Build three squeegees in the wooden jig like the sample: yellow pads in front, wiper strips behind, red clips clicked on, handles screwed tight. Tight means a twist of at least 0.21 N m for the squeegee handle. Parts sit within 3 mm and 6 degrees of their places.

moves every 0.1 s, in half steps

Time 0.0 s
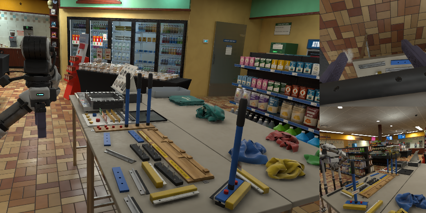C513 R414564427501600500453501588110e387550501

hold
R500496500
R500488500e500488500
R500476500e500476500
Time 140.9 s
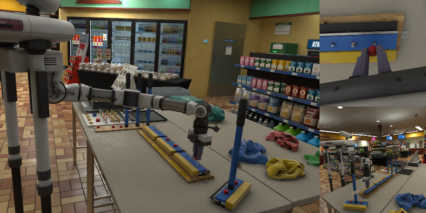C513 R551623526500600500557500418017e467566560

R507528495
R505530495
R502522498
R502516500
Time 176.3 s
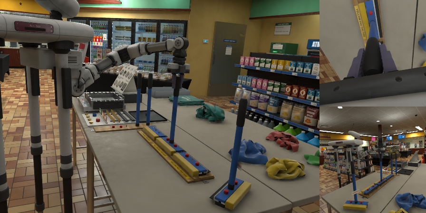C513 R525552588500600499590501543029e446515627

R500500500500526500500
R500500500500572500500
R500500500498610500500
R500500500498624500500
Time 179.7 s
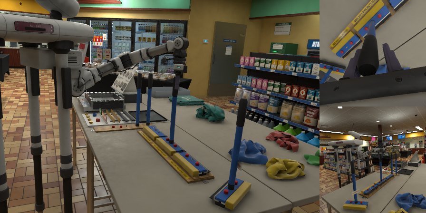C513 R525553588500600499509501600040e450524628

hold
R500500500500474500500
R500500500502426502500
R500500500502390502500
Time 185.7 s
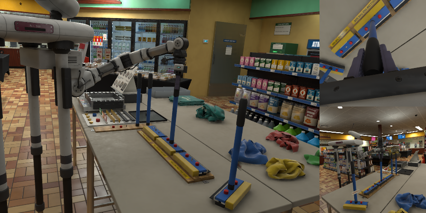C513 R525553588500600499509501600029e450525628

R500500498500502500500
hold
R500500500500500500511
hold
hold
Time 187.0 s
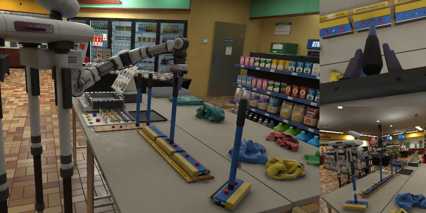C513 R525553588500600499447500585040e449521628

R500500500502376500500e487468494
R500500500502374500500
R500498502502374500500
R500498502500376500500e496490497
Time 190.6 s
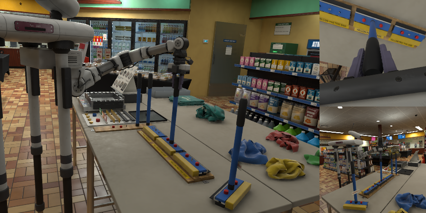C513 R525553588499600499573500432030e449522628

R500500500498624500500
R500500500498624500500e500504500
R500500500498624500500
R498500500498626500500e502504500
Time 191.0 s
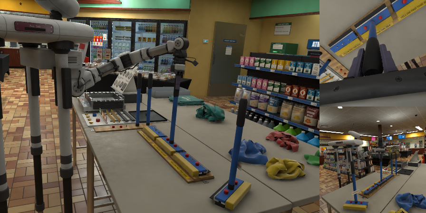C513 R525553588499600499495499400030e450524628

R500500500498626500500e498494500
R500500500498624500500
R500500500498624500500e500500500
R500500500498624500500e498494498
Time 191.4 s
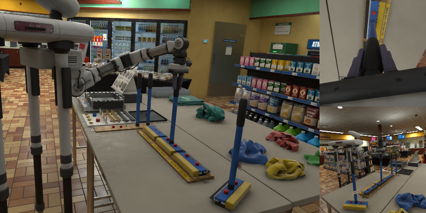C513 R525553588499600499420499440030e450524628

R500500500498624500500
R500500500498624500500e500502500
R500500500498626500500e500498500
R500500500498626500500
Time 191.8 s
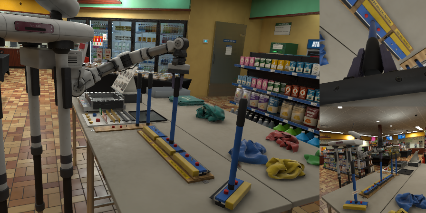C513 R524553588499600499403500523030e450524628

R500500500498624500500e498498500
R500500500498624500500e498498500
R500500500498624500500
R500500500498626500500e502504500
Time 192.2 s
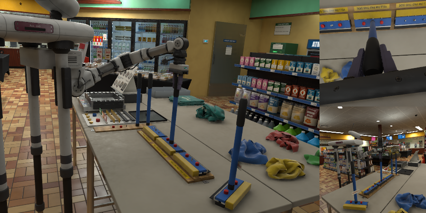C513 R525553588499600499455500589030e450525628

R500500500498626500500e498496500
R500500500498598500500
R500500498500552500500
hold
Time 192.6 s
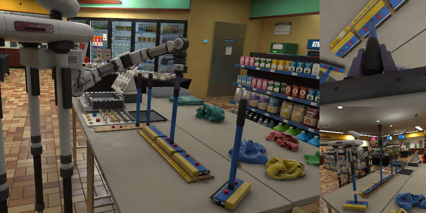C513 R525553588499600499509501600030e450525628

hold
hold
R500500500500500500511
hold
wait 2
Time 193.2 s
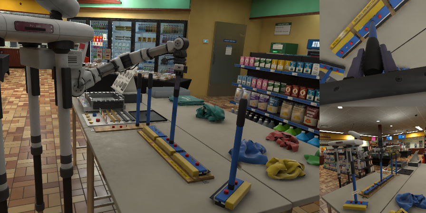C513 R525553588499600499509501600038e450525628

hold
hold
R500500500500474500500
R500498500500426500500
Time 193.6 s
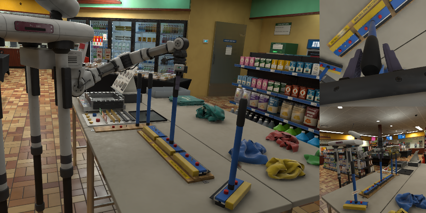C513 R525553588499600499497501600041e450525628

R500498502502390500500
R500498502502378500500
R500500500502376500500e487468494
R500500500502376500500
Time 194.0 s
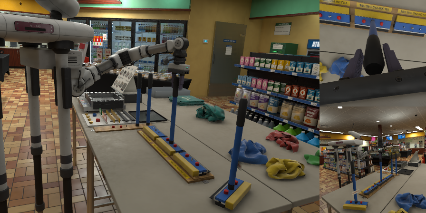C513 R525553588500600500423500563041e448520628

R500500500502376502500
R500500502500376500500
R500498500502376500500e494490499
R500498500502376500500
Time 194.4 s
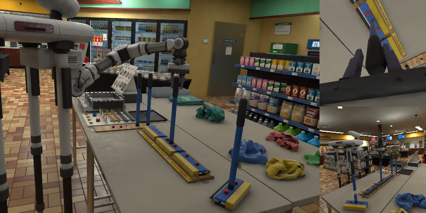C513 R524553588499600499402499482041e446515627

R500500498502376500500e502502500
R500500500502374500500
R500502500502374500500e502504500
R500500500502376500500e500502500
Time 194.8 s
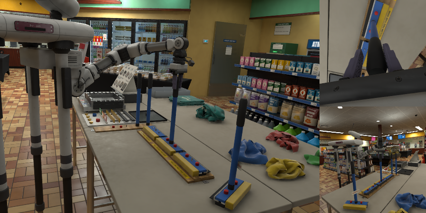C513 R525553588500600499451499413041e446514626

R500500500502376500500e504508503
R500500500502376500500e502502500
R500500500502376500500
R500500500502376500500e500500500
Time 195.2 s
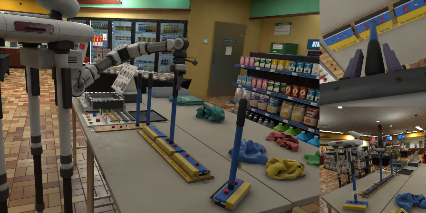C513 R525553588500600500535500407041e446514626

R500498500502374500500e500502500
R500502500500376500500e506510503
R500500500502376502500
R500500500502376502500e502502500
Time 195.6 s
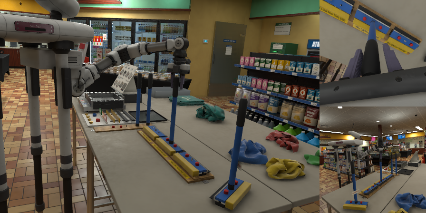C513 R525553588499600499595501467041e446514626

R500498500502376500500
R500502500502376500500e494490497
R500500500502400500493e496492497
R500500498500448500500
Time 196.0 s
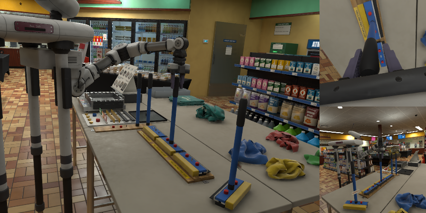C513 R524553588500600499591501541041e445513626

R500500500500484500500
hold
R500500500500500500493
hold
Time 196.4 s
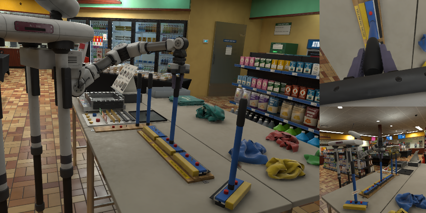C513 R524553588500600499590501544030e445513626

R500500500500502500493
hold
R500500500500526500500
R500500500500572500500
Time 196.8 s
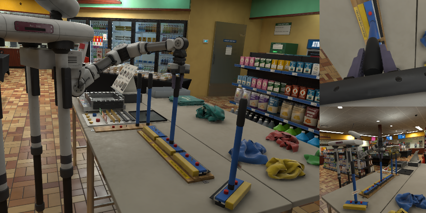C513 R524553588500600499595501532029e446514626

R500500500498608500500
R500500500498622500500
R500500500498624500500
R500500500498626500500
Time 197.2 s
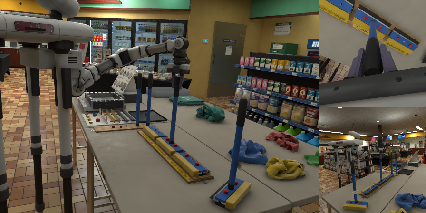C513 R525553588500600499587500450029e448519628

R500500500498626500500e516532504
R500500500498624500500
R500500500498624500500
R500500500498624500500e500500500
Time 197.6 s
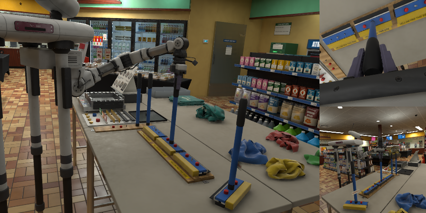C513 R525553588500600499517499401029e450524628

R500500500498624500500
R500500500498624500500
R500500500498626500500e500498498
R500500500498626500500
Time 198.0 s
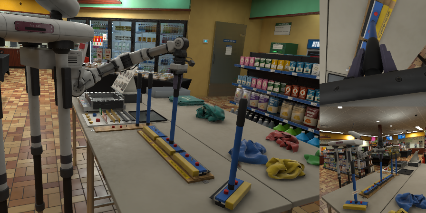C513 R525553588499600499435499424029e450525628

R498500500498624500500e500500500
R500500500498624500500e498496500
R500500500498624500500
R500500500498624500500e500502500
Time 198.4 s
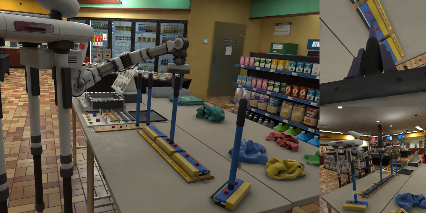C513 R524553588499600499400499501029e450524628

R500500500498624500500e498498500
R500500500498626500500
R500502500498626498500e500498500
R500502500498626500500e496494499
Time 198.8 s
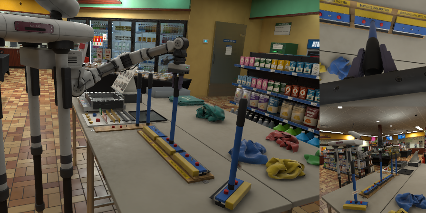C513 R524553588499600499436500577029e450525628

R500502500498624500500
R502502500498626500500
R502502500498602500500
R500502500500556500500
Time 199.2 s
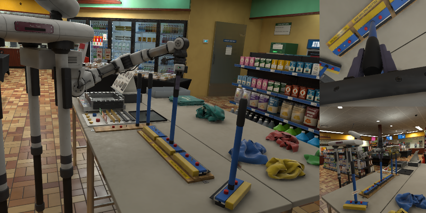C513 R525553588499600499505501600029e451526628

hold
R500500500
hold
R500500500500504500521
R500498500
R500498500500502500524
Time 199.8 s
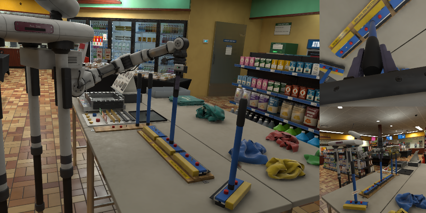C513 R525553588499600499508501600030e451527628

hold
hold
hold
R500488500
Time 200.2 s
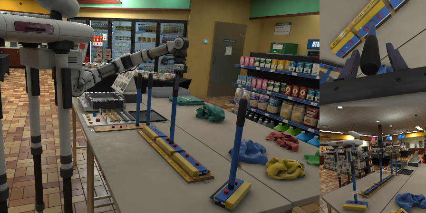C513 R525553588499600499509501600054e451527628

R500470500
R500448500
R502434500
R498428502
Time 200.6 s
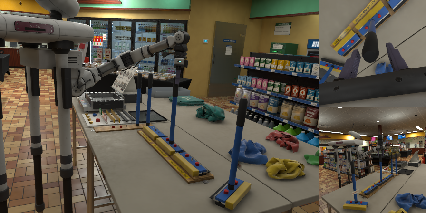C513 R525544588499600499509501600054e452522625

R490428501500498500500
R467442505500494500473
R434468508500488498500e451476533
R410500519500482498500
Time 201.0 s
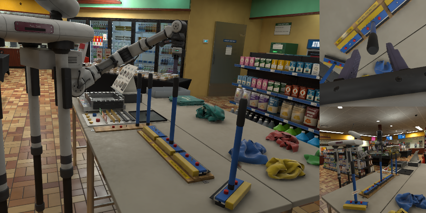C513 R518532588500600499505501600054e447516626

R402528532500476500500
R406548545500476502500
R415562554500476502500e401518568
R421568559500476500500e392510559
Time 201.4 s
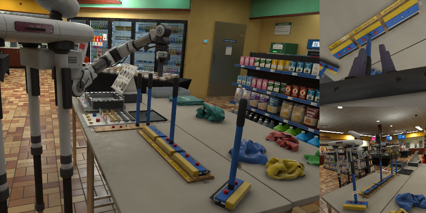C513 R499541597500600500489500599027e429519640

R424572562500476500500e397520552
R430576560498478502500e406538547
R436578561498478502500
R436576563500478502500e408540533
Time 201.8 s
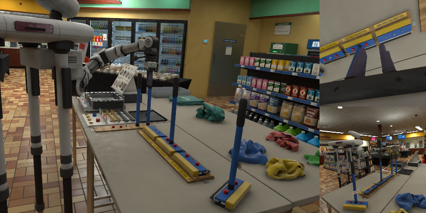C513 R485556609500600500472500596027e409525650

R434574563500478500500e398516519
R434574563500478500500e395510511
R434576561500478500500
R436576561500478500500
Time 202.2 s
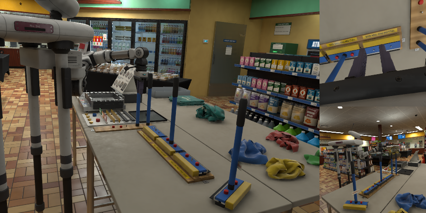C513 R472571622500600500458500591027e389529653

R436576563500478500500
R434576563500478502500
R434576561500478502500
R436576561500478500500
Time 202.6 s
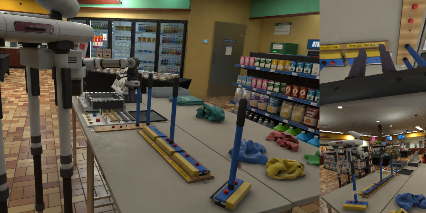C513 R458587635500600500444500583027e371539653

R436576561500478500500
R436574563500478500500
R436574563502478500500
R436576561502478500500
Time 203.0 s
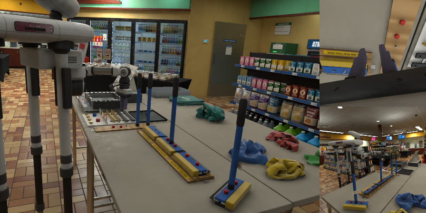C513 R445603647500600499432501573027e355548649

R436578561502478500500
R441576558500480500500
R446572553500482500500
R457564542500486500500
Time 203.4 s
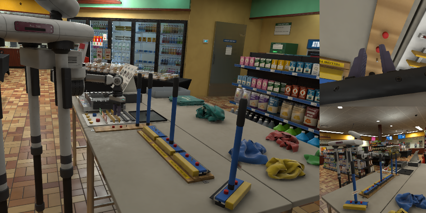C513 R433618659500600500422501562027e344556644

R470554528500490500500
R484536516502494502500
R493518507
hold
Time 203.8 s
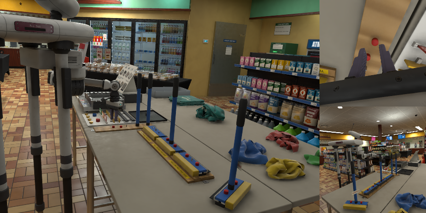C513 R428626664500600500419500558027e342559642

hold
hold
R497514504500500498500
R497530508
R497548506
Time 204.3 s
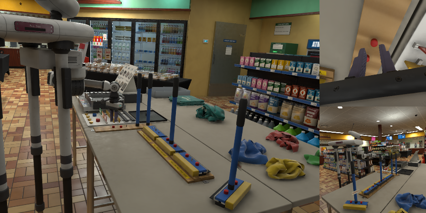C513 R428629664500600500419500558027e342561642

R499552504
R500546502
R500534500
hold
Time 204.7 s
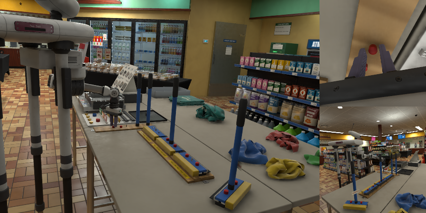C513 R428638665500600500419500558027e342565642

R500506500
hold
R500500500500500500473
hold
hold
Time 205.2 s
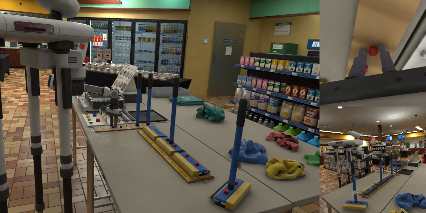C513 R428639665500600500419500558025e343565642

hold
hold
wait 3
R500482500
R502462500e496488499
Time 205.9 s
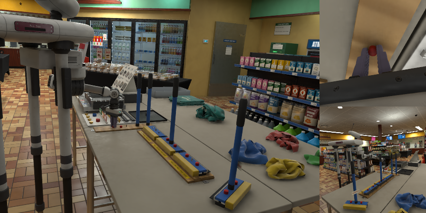C513 R428638665500600500419500558017e342565642

R511440496500498500500
R526434490498494500500
R554440476500490500500
R578454463500486500500
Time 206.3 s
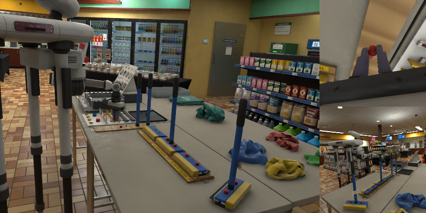C513 R433626662501600500417501555017e346560644

R596472456500482500500
R600488454498480500500
R604498453500480500500
R604500453500480500500e601512531
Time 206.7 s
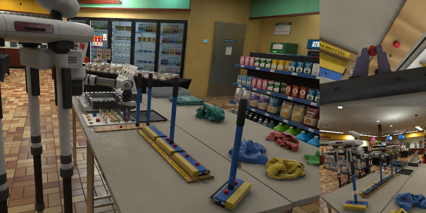C513 R453622653500600500410500544017e364558653

R604500451500480500500
R602500452500480500500
R602500452500482500500
R602502452500482498500
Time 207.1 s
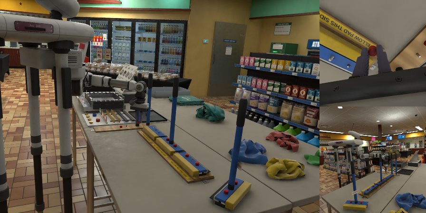C513 R475622644500600500405500531017e386560657

R602502452500480498500
R602500454502480500500
R595500457502482500500
R585500460500484498500e587508483
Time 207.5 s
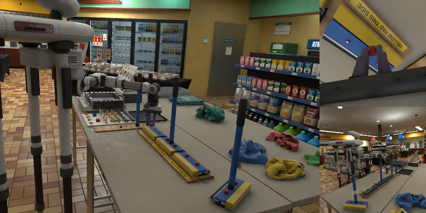C513 R495622634500600500402500517017e409560655

R567500470500488498500e565512483
R550500477500490498500e546506487
R526502488
R509502495
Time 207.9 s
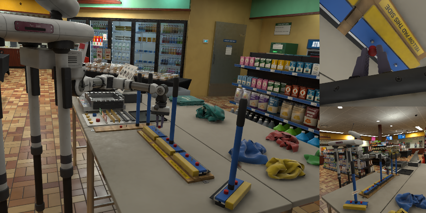C513 R506622629501600500401501510017e419561652

R500500500
hold
R500502500
R499516496
R495528493
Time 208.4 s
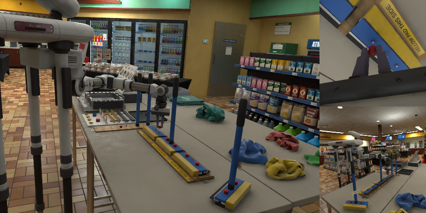C513 R506623629501600500401501510017e419562652

R495532493
R498526498
R500520498
R500518498
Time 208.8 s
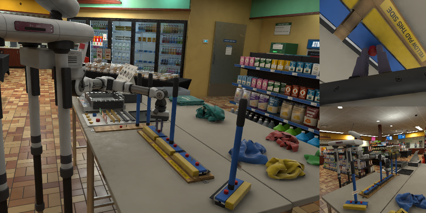C513 R506629628501600500401501510017e419564652

R500516500
R500516500
R500520500
R500524500
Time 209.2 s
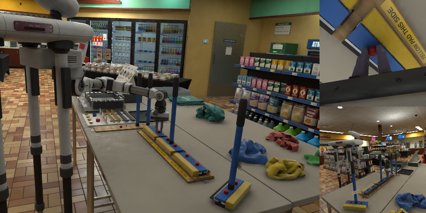C513 R506630628502600500401501510017e419565652

R498524500
hold
hold
R498512500
R498502500
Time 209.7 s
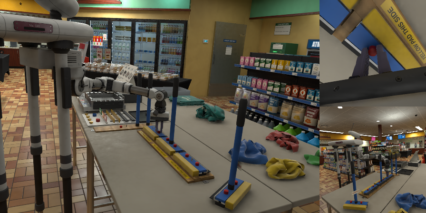C513 R506630628502600500401502510017e419565652

R500496500
R500492500
hold
hold
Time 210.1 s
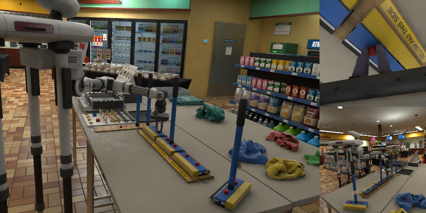C513 R506629628501600500401501510017e419565652

hold
R500500500500500500510
R500504500
hold
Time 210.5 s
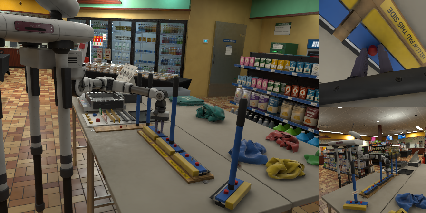C513 R506630628501600500401501510027e419565652

hold
hold
R498498500
R496484501500498500500
R491468507500494500500
